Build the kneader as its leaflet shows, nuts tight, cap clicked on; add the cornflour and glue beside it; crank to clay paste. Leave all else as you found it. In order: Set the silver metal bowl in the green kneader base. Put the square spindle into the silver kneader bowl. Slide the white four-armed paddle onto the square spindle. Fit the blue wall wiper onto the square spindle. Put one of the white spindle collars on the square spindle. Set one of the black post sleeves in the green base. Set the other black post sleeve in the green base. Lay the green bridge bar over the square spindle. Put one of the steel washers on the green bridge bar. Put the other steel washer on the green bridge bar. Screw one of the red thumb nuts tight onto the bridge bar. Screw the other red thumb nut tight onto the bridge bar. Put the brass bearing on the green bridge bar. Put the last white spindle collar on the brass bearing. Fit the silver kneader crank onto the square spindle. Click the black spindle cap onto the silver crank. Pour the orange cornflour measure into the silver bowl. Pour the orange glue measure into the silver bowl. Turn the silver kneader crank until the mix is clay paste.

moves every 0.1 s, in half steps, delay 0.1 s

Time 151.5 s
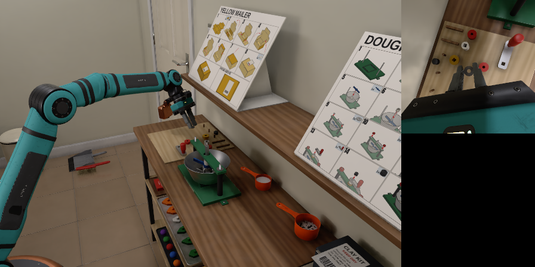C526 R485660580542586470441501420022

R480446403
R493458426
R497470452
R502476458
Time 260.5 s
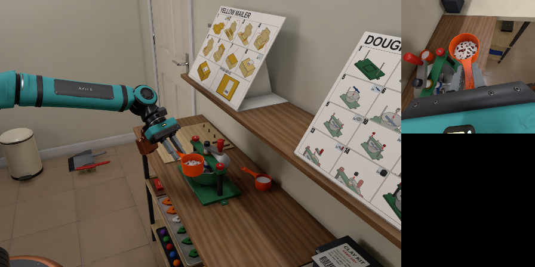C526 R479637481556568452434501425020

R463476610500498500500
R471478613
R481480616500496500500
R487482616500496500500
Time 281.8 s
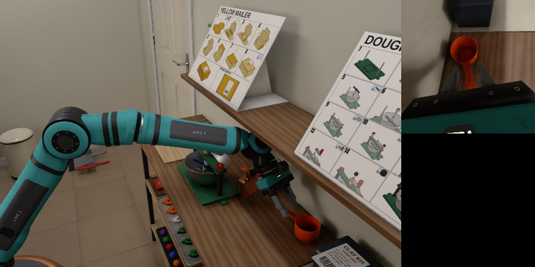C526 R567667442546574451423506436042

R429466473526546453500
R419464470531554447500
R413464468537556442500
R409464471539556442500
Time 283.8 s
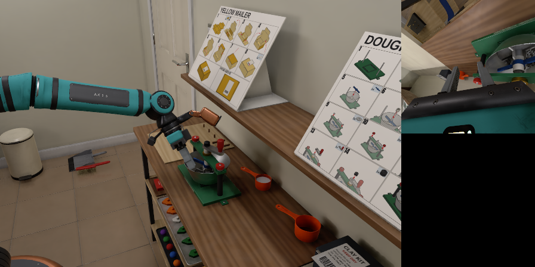C526 R489648482547581465506537593042

R450502642530538475500
R449502640530538477500
R451502639532538477500
R455502639532538477500
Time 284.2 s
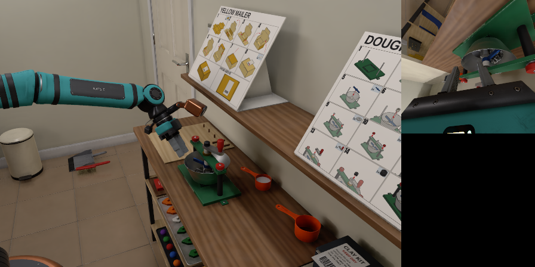C526 R481649505551580468530519593042

R467508640530540475500
R485516638526540477524
R508524624518538480500
R522524602512532483500
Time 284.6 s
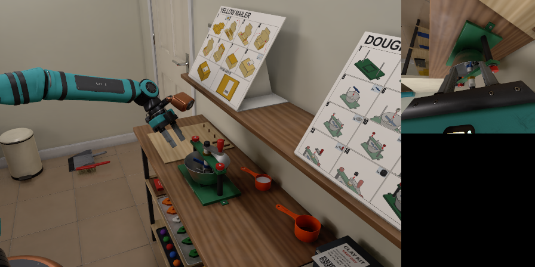C526 R477651528554578468552499585066

R527520570507524487500
R522514544503516490500
R521510528501512494500
R525510528501510494500
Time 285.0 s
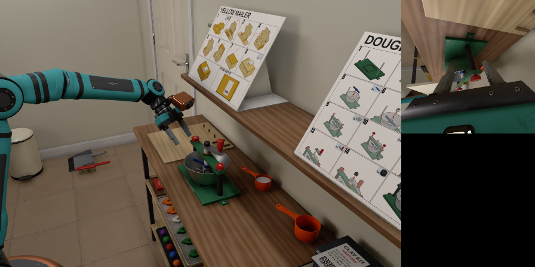C526 R481654538555575463562493578066

R544516536499516492500
R566526542499522488500
R594530539494528484500
R619530525492528485500
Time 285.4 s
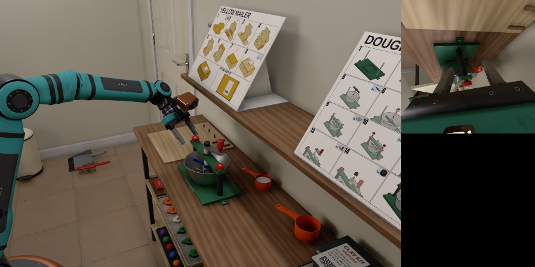C526 R490658545555572457570490571066

R633524503488528485500
R637520481487524487500
R634518457485522491500
R628514435483520494500
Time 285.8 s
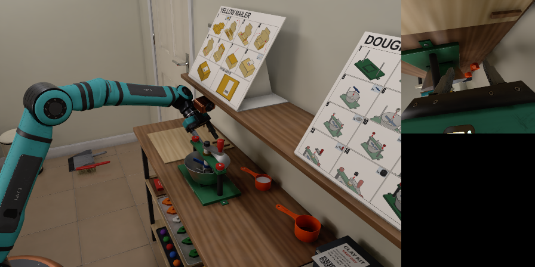C526 R512663544552565444579489561066

R618514414484516498500
R607514399486514499500
R593512386488512501500
R585510381488510503500
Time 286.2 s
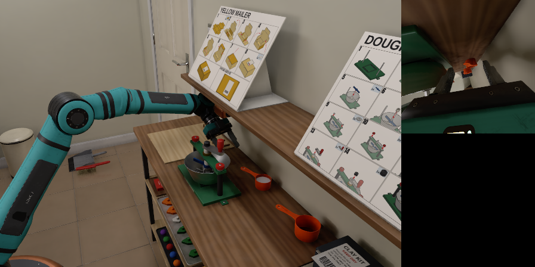C526 R531665530547559434584493554066

R579510384488508505500
R572510390488508505500
R557508410
R540504434494504503500
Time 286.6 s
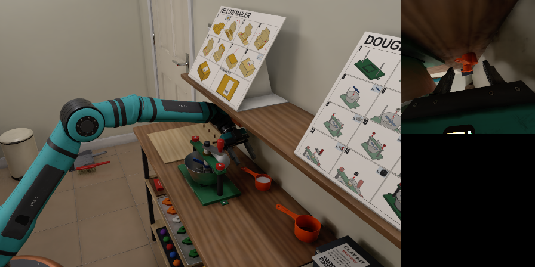C526 R544668512542557429587499550066

R520500462496502500500
hold
R501496494
hold
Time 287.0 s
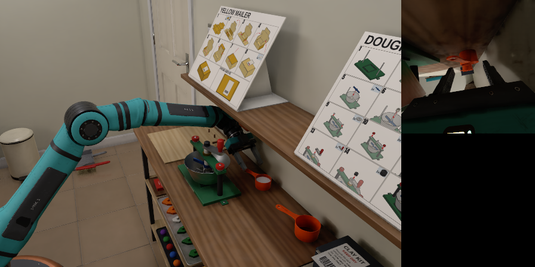C526 R547668507541555427587500549066

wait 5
R500496496
hold
hold
R503504492
R505512485502500500500
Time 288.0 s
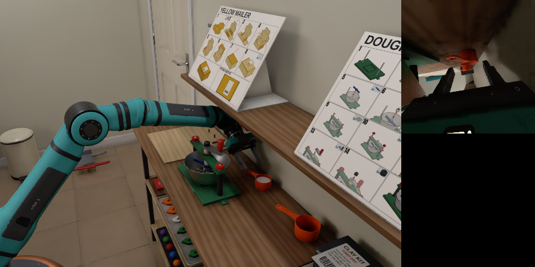C526 R547668507541555427587500549066

R508522479
R508526479
R506524483
R503522490
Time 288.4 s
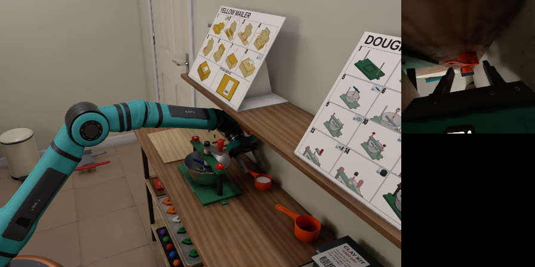C526 R549672504541556428587500549066

R501514494
hold
hold
hold
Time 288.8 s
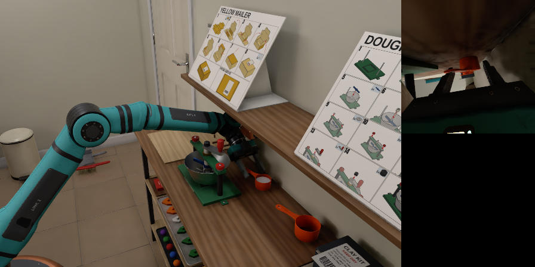C526 R549674504541556428587500549066

R498498498500500500474
hold
hold
hold
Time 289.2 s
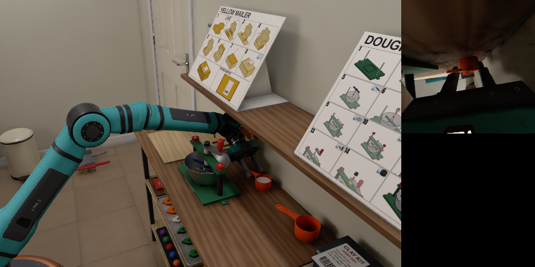C526 R549675504541556428587500549040

R500496498500500500460
hold
hold
hold
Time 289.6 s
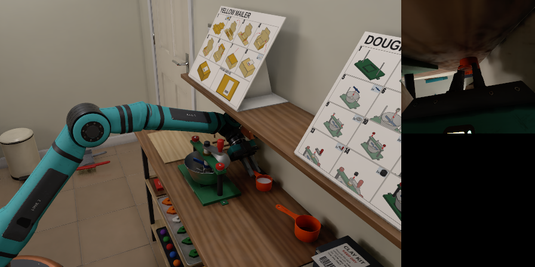C526 R549674504541556428587500549019

hold
hold
hold
hold
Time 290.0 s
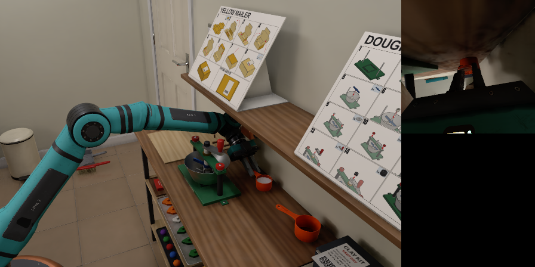C526 R549674504541556428587500549019

hold
hold
hold
hold
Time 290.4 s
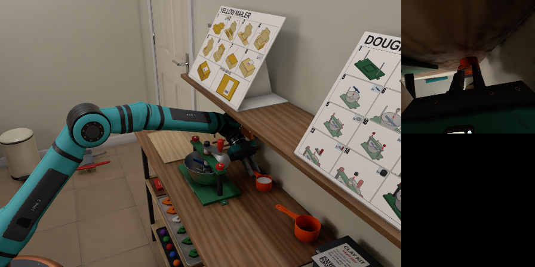C526 R549674504541556428587500549019

R498494498
R498488498
R498484498
R498482498
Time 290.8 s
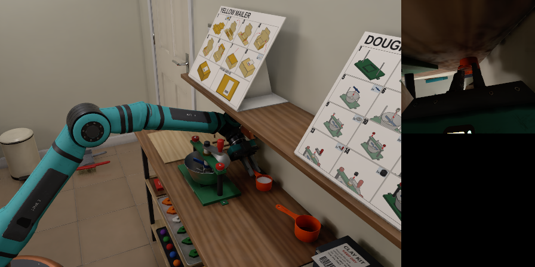C526 R549673504541556428587500549019

hold
hold
R500494498
hold
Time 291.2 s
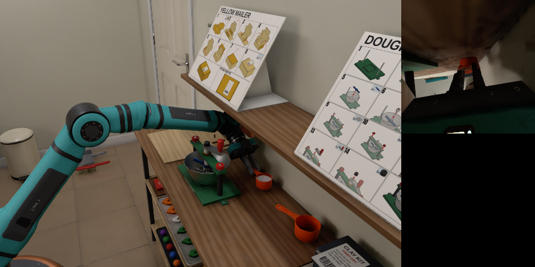C526 R549672504541556428587500549019

hold
hold
R494488505502500502500
R491478513504500504500
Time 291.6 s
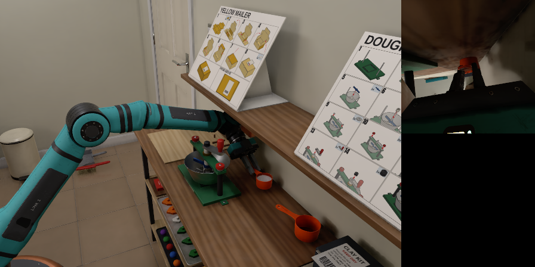C526 R549672504541556428587500549019

R481474530
R470474547504500502500
R456482569
R448484585
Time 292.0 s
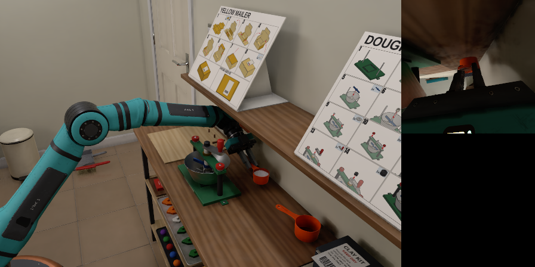C526 R545669511540558429587500549019

R439488592500498500500
R433488595500496500500
R426486590500494500500
R420484586500492500500
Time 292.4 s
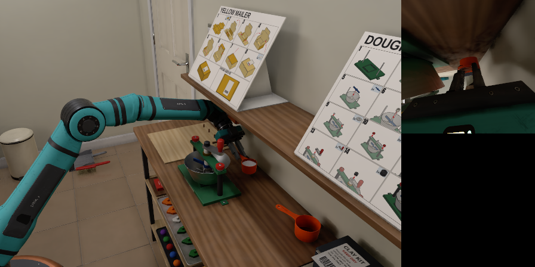C526 R534667526541558430586500551019

R415484579500490502500
R411484575500490502500
R409482571502488502500
R406482569502488500500
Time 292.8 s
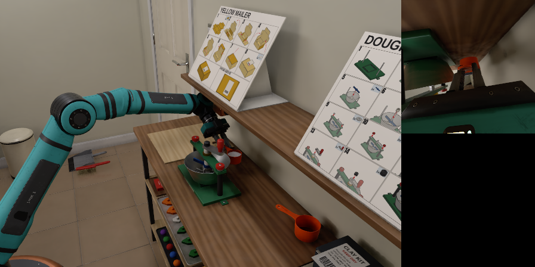C526 R520665539545558433583501556019

R406480567500486500500
R404478568500486500500
R402478562500486500500
R399476554500488500500
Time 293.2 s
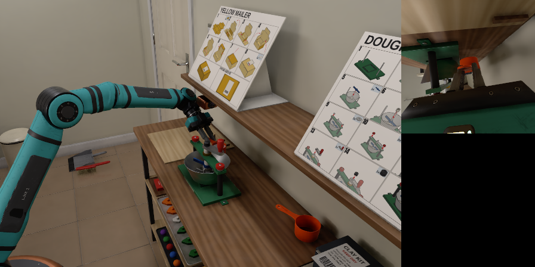C526 R504662550550558436578500562019

R394474545500490500500
R391470535500490500500
R391466519502492500500
R392462503
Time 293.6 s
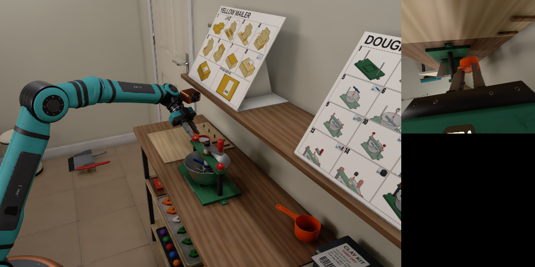C526 R487658557555558440574500567019

R404462485
R421464474
R445472473500502502500
R465478475
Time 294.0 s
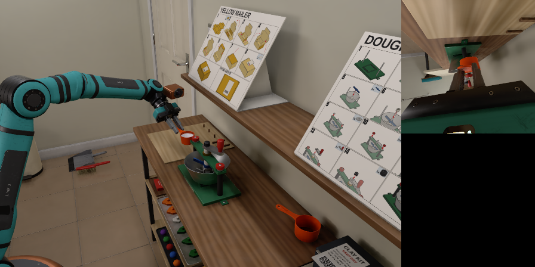C526 R473652554555559441574500568019

R478484478
R480484478498504500500
R474480464
R471476447500506500500
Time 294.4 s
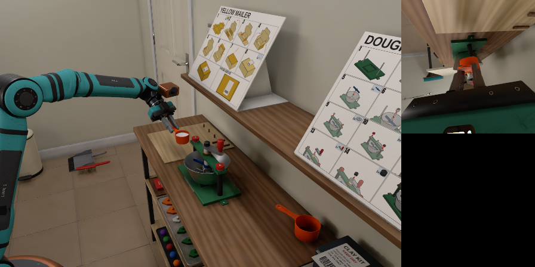C526 R469650550554559439575500566019

R480474424500508500500
R497474406500512500500
R522484397500512500500
R540490396500512500500
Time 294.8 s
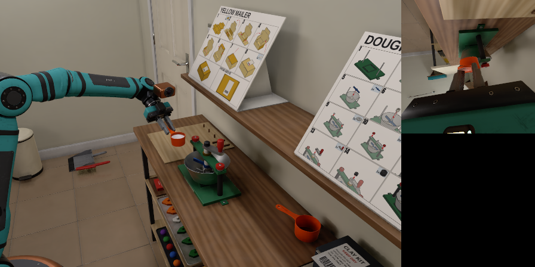C526 R468647537550559437578500562019

R549492401500510500500
R546492411500510500500
R536494432
R525496451500504498500
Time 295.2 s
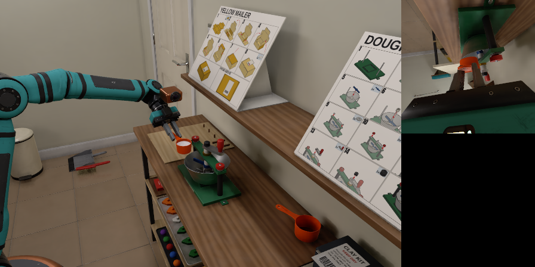C526 R476646522546559434581501558019

R513496471498502498500
hold
hold
hold
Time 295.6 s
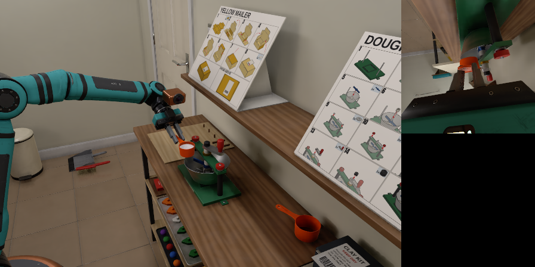C526 R478646519546558433582501557019

R500498498
hold
hold
hold
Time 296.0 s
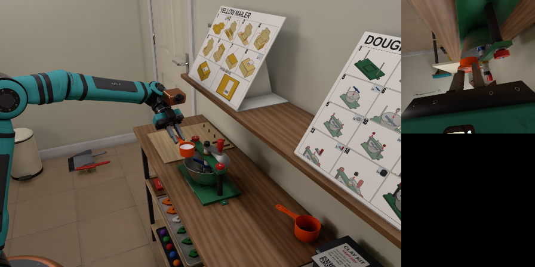C526 R478646519546558433582501557019

R500494496508498501500
R501492494515496505500
R501488490523496508500
R503486490525494512500
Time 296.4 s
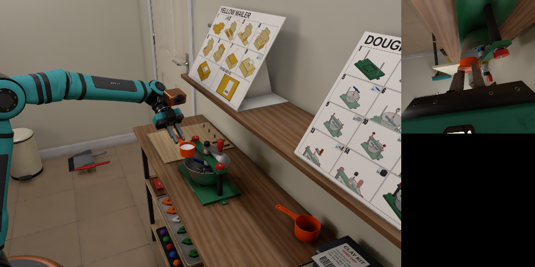C526 R478646518546564438581499558019

R503486490529492513500
R505486489530492515500
R505486487532492515500
R505484487532492515500
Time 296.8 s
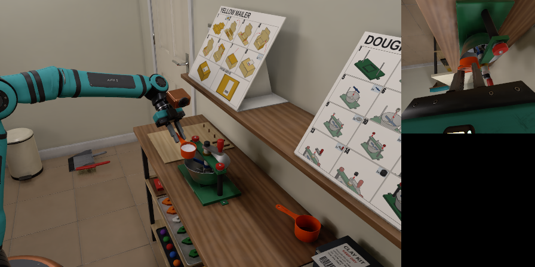C526 R479644517542577451579496561019

R505486489532492515500
R505486489530494515500
R505486489528496515500
R505486487523498514500
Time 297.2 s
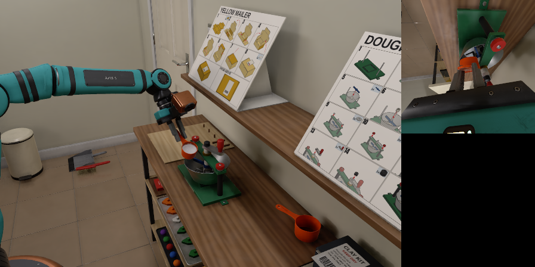C526 R480642515536587467577493563019

R503488490521500512500
R503488490519500510500
R501490492519500510500
R503490490519500510500
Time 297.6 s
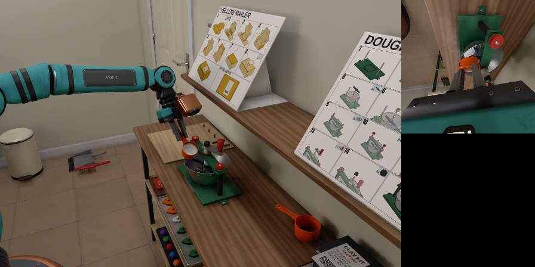C526 R481641514529593477578491563019

R503490490519500510500
R503490490519500510500
R503490490519500510500
R503490490521500510500
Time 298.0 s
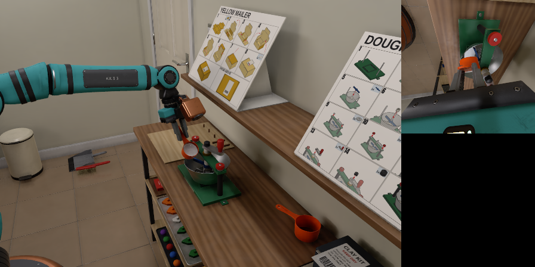C526 R482640513523596488578489562019

R503490488521502510500
R503490488521500510500
R503490488519500512500
R505490487519500512500
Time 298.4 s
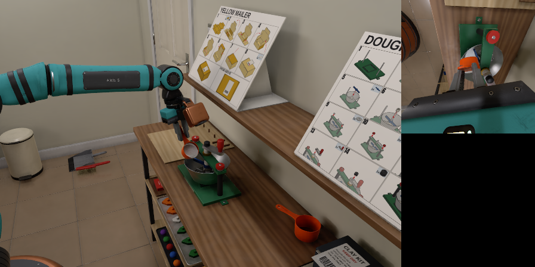C526 R483639511517599499579487560019

R505492487519500512500
R505492487521500510500
R505492487521500510500
R505492485521500510500
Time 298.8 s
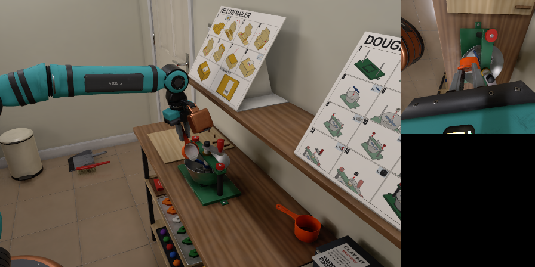C526 R484638509510599511580486558019

R505492485521500512500
R505494485521500512500
R505494487521502512500
R505496487521504512500
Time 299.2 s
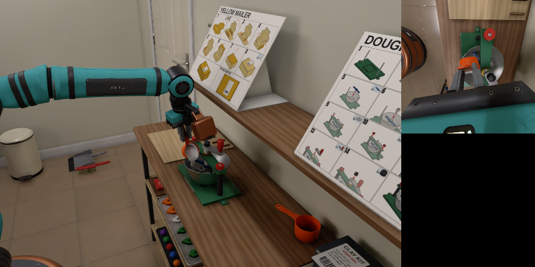C526 R485637507503597522581484556019

R507496487521504512500
R507496487523504512500
R505496485523504512500
R503498486523504512500
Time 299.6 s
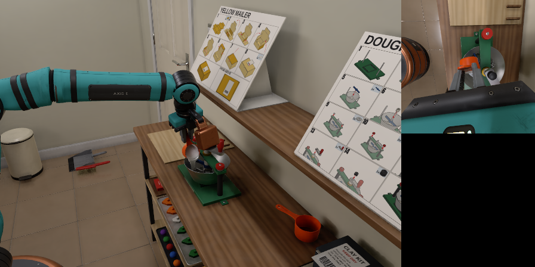C526 R486637505497594535584483552018

R503498486523506512500
R505498485523506512500
R505498485523506512500
R505498485525504512500
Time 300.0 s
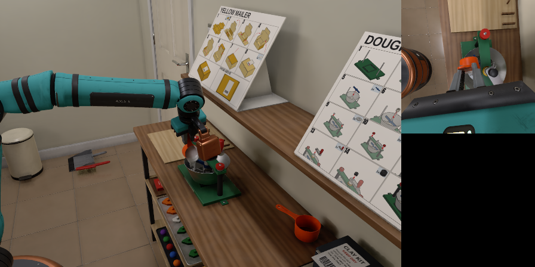C526 R487637503492588547586483547018

R504500483525504512500
R504500483527504511500
R506500481529506513500
R506500479531504513500
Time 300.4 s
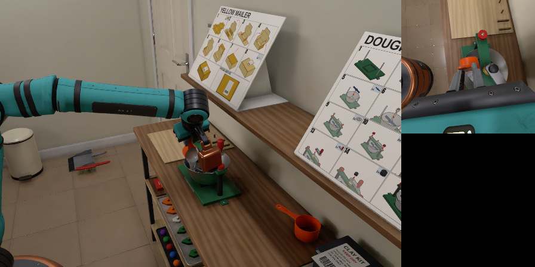C526 R488638501487579560589482543018

R506500477532504515500
R506502477534502515500
R506502477534504515500
R508504479536502515500
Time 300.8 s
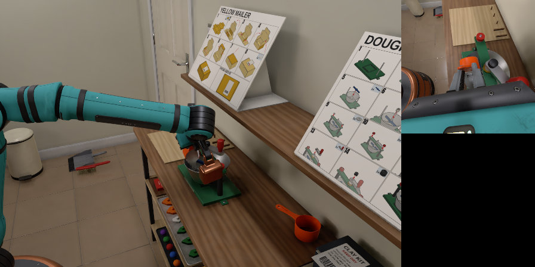C526 R489638497482565574591483537018

R508504479534502515500
R506506479533502513500
R506506479533502513500
R504506480533502513500
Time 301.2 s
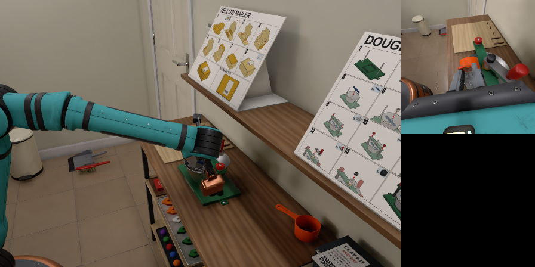C526 R491639494478548585593484533018

R506508479533502513500
R506510481531502513500
R504510483531500513500
R504510483529500513500
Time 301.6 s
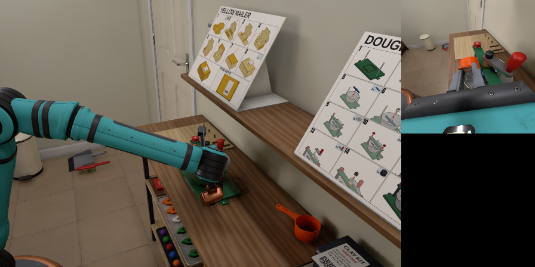C526 R492641490476530592595485529018

hold
R500500498506500503500
R494494505494500497500
R493490509487500493500
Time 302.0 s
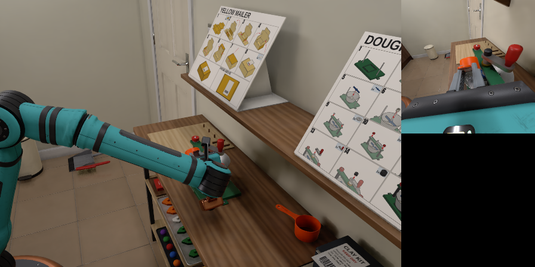C526 R493642489475523594595487528018

R495492509487500493500
R497492506489500495500
R498496504496500498500
R498498500502500502500
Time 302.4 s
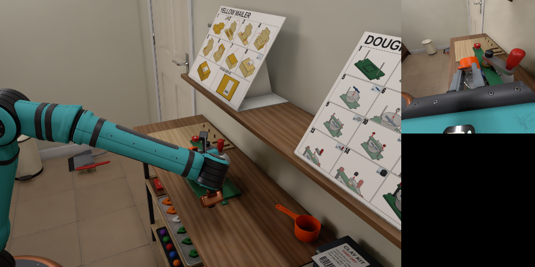C526 R492641490476529593595485529018

R500502496508500503500
R501504494513500505500
R501504494515500505500
R500502496511500505500
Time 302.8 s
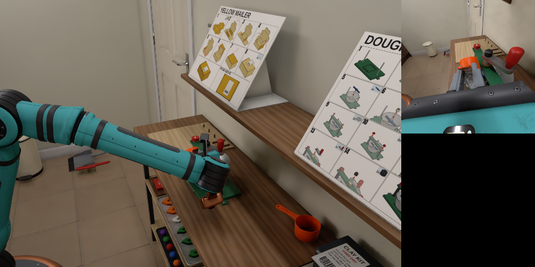C526 R493642489475523594595486528018

R498498498504500502500
R496496502498500498500
R494494505492500497500
R495492509487500495500
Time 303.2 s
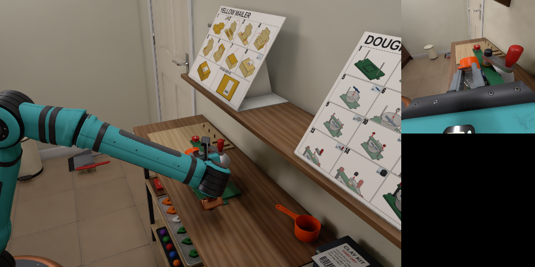C526 R493642489475522594595486528018

R495492509485500495500
R495492507489500495500
hold
R500498500502500500500
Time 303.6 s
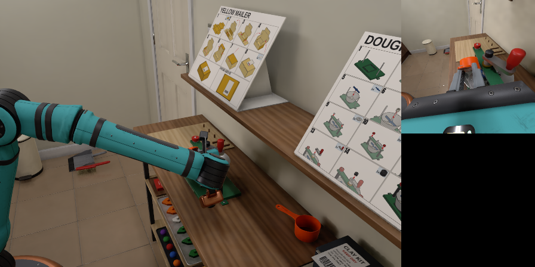C526 R492641490476529593595486529018

R502502496508500503500
R501504494515500505500
R501504494515500505500
R499502494513500505500
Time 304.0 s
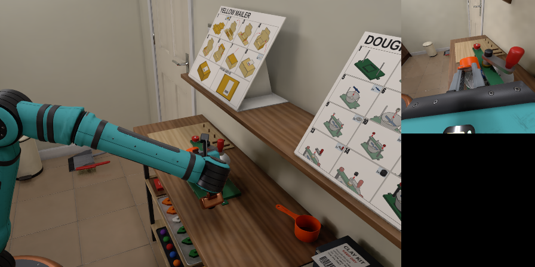C526 R493642489475523594595486528018

hold
hold
hold
hold
